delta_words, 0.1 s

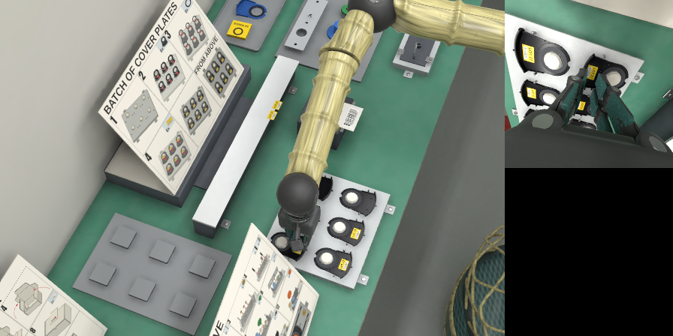R 47 1661 876, 4 99 10, -92 0 39, 18. Base. Camera 1716, -3 84 54, 100 4 0

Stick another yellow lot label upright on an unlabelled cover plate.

R left 3 up 1 near 7 tipnear 4 open 20 B500500500
